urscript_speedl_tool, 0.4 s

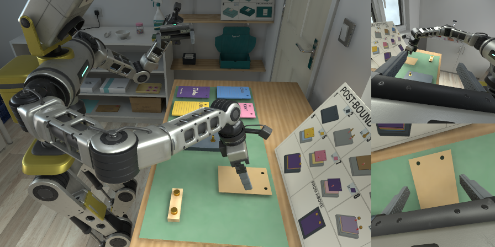R 163 556 546, 34 94 -2, -8 1 -100, 110. L -41 315 942, 5 7 -100, -100 8 -4, 110. Base. Camera 615, -1 58 81, 100 2 0

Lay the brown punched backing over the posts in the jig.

speedl(in_tool([-0.001, 0.004, 0.009, -0.01, 0.00, 0.01]), a=5) # right
rq_move(0) # right
speedl(in_tool([0.000, 0.000, 0.000, 0.00, 0.00, 0.00]), a=5) # left
rq_move(0) # left
set_base([0.000, 0.000, 0.000])
